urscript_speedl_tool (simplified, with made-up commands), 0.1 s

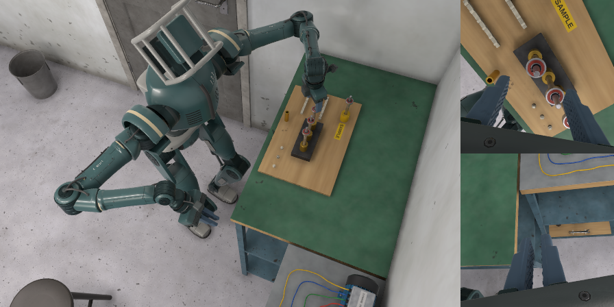R -134 1375 519, 65 74 -16, -25 0 -97, 11. L 235 1373 981, 10 100 3, 35 -1 -94, 64. Base. Camera 1601, -5 87 49, 100 6 0

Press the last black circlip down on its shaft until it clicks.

right: speedl(in_tool([0.000, 0.000, 0.000, 0.00, 0.00, 0.00]), a=5)
right: rq_move(230)
left: speedl(in_tool([-0.110, 0.030, -0.062, -0.06, 0.93, 0.23]), a=5)
left: rq_move(106)
set_base([0.000, 0.000, 0.00])
